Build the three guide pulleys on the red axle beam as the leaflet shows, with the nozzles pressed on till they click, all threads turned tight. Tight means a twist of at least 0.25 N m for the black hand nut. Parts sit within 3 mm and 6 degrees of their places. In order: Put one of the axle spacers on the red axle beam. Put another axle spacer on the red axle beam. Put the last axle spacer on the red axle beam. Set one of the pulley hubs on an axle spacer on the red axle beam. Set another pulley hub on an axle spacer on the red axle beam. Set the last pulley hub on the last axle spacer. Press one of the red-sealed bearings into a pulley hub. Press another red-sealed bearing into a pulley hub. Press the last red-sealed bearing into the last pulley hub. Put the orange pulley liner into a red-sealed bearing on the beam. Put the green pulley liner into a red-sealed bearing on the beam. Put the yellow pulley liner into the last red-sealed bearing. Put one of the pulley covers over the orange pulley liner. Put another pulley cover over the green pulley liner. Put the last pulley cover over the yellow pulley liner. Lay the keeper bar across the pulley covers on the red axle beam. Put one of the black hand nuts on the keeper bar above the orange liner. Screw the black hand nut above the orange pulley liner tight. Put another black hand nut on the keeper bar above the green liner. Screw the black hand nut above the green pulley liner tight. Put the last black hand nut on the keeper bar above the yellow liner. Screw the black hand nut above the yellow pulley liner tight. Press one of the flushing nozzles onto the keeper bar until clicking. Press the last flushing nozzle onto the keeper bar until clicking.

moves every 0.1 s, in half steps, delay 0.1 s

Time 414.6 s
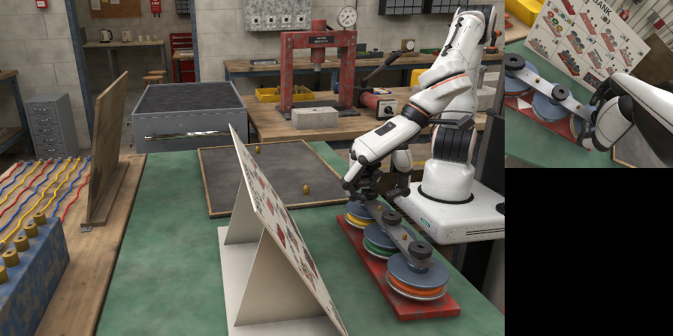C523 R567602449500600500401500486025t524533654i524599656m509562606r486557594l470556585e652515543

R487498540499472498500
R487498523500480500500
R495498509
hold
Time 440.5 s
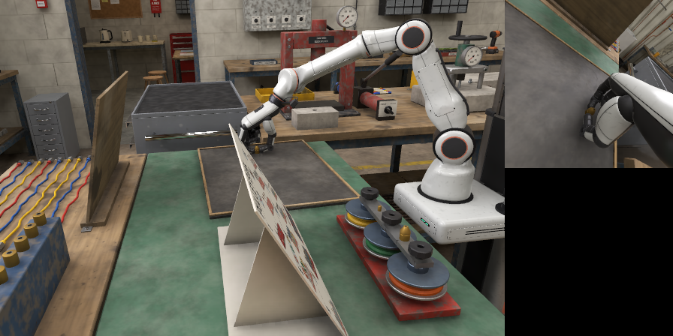C523 R499624592500600500401500487002t525550653i526584655m509562591r486558581l470558574e620523565

R510436478
R521430454m500500499r499502499
R535440429
R544462411
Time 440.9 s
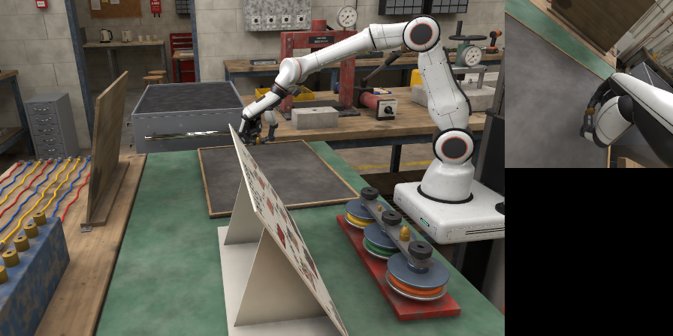C523 R501613587500600500401500487003t525550653i526583656m509564590r486560580l469559572e626520561

R547476401
R547480399
R547482401
R547482401
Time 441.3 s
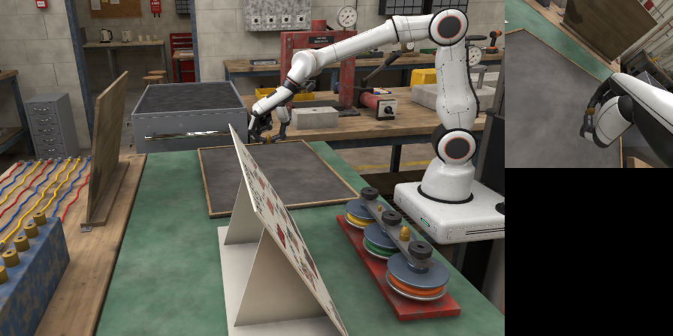C523 R510606566499600500401499487002t525550653i526583656m509564589r485561579l469559572e640516554

R547482399499500498500
R547480399
R546480403
R546480403
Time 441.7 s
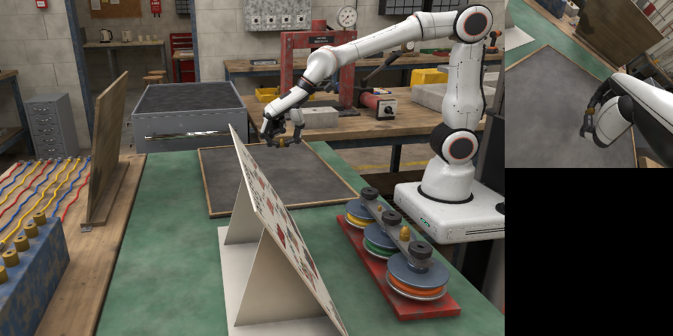C523 R520603544499600501401499488002t525550653i526583656m509564589r485561579l469559572e653514550

R547478401498500499500
R546478403
R544478402
R544480402
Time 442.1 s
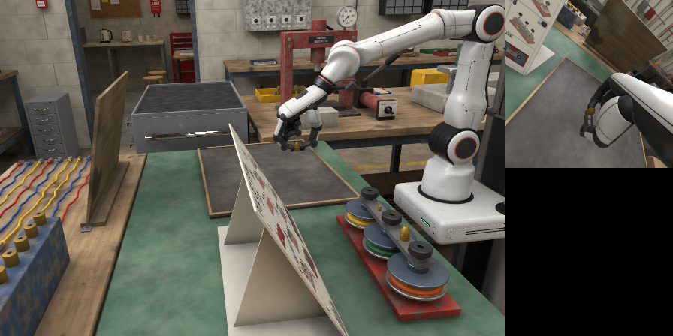C523 R530598522499600500401499488002t525550653i526583656m509564589r485561579l469559572e663515551

R547480401499500498500
R547480401
R545482400
R545482400
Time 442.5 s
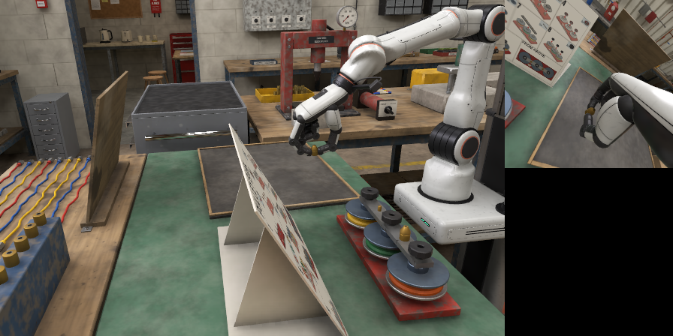C523 R540594500499600500401499488002t525550653i526583656m509564589r485561579l469559572e665515554

R544486402
R547488401
R547490399
R544492402498498499500
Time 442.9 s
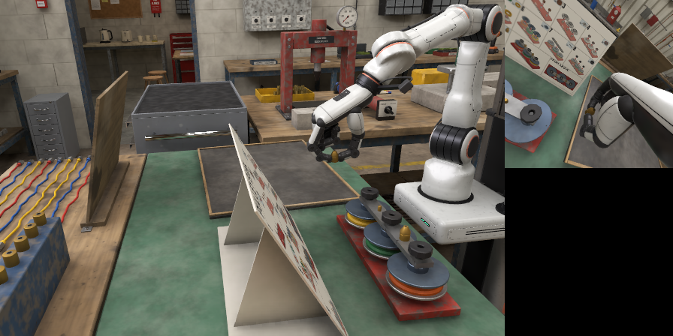C523 R550591478500600500401500488002t525550653i526583656m509564589r485561579l469559572e661514554

R540500410
R538504419
R532506430
R528508439t502516493i504483490
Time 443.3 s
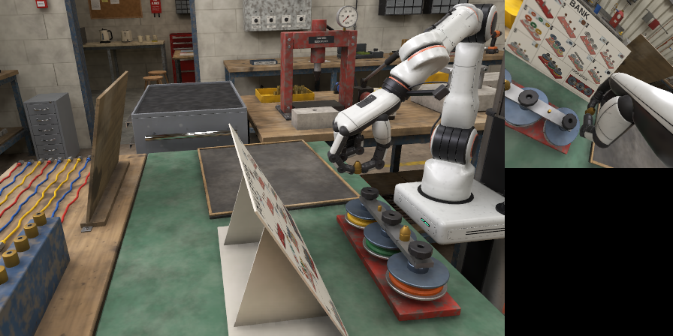C523 R559590458499600500401499488002t525550653i526583656m509564589r485561579l469559572e655514548

R525510449
R520510458
R516512467
R512514474
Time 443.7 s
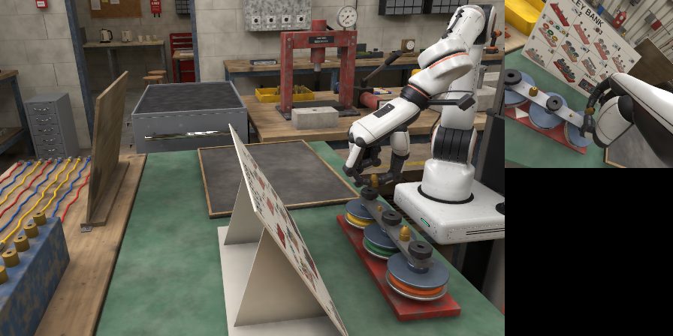C523 R565593446500600500401500488002t524550653i529583656m509564589r485561579l469559572e651515542

R509516482
R508516488500498500500
R506512493
R503508497
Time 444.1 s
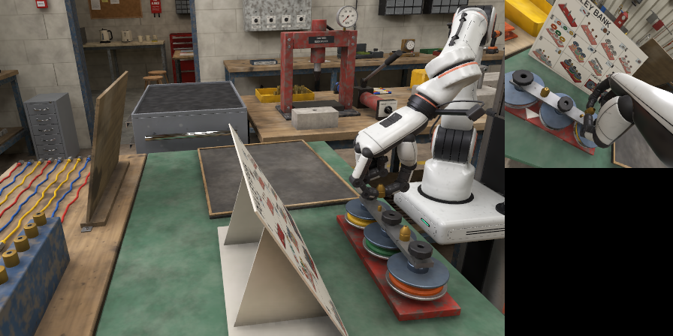C523 R567596441500600500401500487002t524550653i529583656m509564589r485561579l469559572e650515539

R502508501498500499500
R502506501
hold
R499498502t504516494
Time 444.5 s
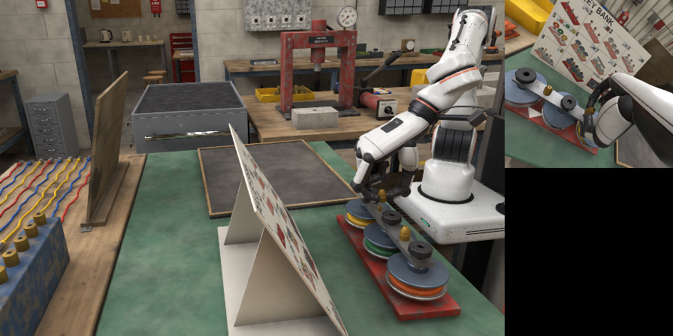C523 R567599440500600500401500487002t524550653i529583656m509564589r485561579l469559572e649515538

hold
hold
hold
hold
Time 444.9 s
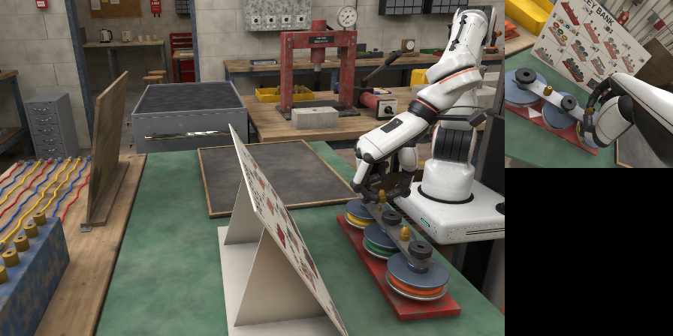C523 R567599440500600500401500487002t525550654i529583656m509564589r485561579l469559572e649515538

hold
R499498504
hold
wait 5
R501502504t504516493i500482489
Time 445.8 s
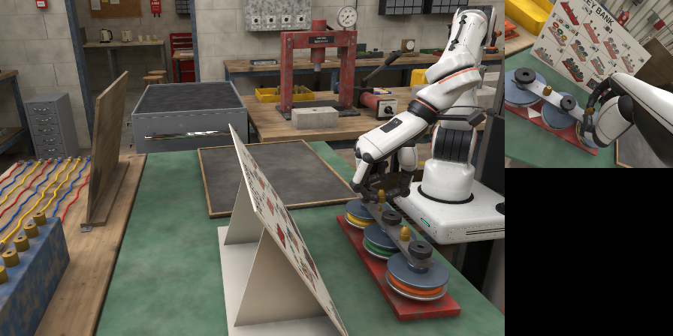C523 R567599440500600500401500487002t525550654i529583656m509564589r485561579l469559572e649515538

R501506504
R501508504
R501510504i503484491
R501510502
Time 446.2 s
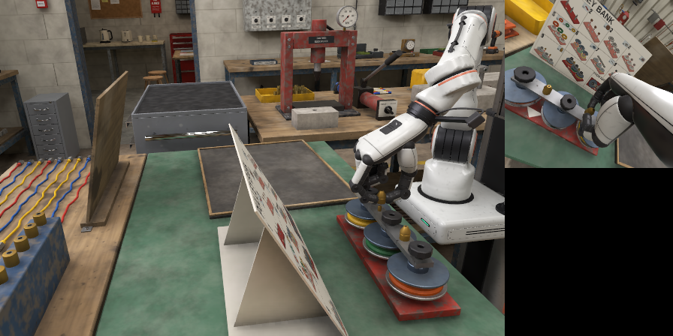C523 R567600441500600500401500487002t527549654i526583655m509564589r485561579l469559572e649515538

R501510502
R501508502
R501510502
R502512501
